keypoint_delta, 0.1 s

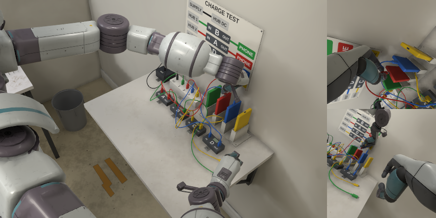R 236 930 574, 35 82 45, 51 -57 64, 10, tips 24 36 133, 26 80 135, 9 54 92. L 267 872 940, -31 86 41, -85 -6 -52, 0, tips 26 -45 153, 25 -72 155, 9 -55 84. Base. Camera 1882, 0 73 69, 100 0 0

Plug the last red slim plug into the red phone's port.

R500500500498503497503498503t500500500i500500500m500500500 L500503501t501485495i502516494m500500500 B500500500
